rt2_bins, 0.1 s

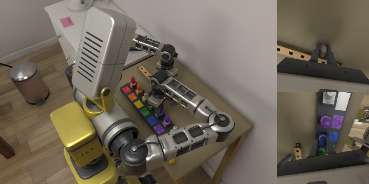R 305 -9 74, 0 -1 -100, -94 -33 0, 23. L 474 153 17, 0 0 -100, 13 -99 0, 23. Base. Camera -85 -517 962, 32 56 -76, 83 -55 -6

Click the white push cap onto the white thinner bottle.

0 128 128 128 128 128 133 169 128 128 128 128 128 128 255 128 128 128
